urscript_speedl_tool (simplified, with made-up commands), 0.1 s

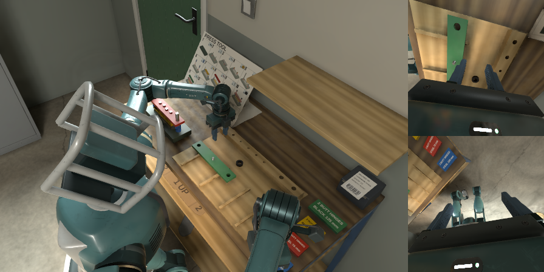R 137 718 322, 0 100 0, 14 0 -99, 110. L 67 947 948, 0 100 0, 81 0 59, 44. Base. Camera 1055, 0 71 70, 100 0 0

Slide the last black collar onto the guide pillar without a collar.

right: speedl(in_tool([0.000, 0.000, 0.000, 0.00, 0.00, 0.00]), a=5)
right: rq_move(0)
left: speedl(in_tool([-0.202, 0.040, 0.090, 0.00, 0.00, 0.00]), a=5)
left: rq_move(154)
set_base([0.000, 0.000, 0.00])
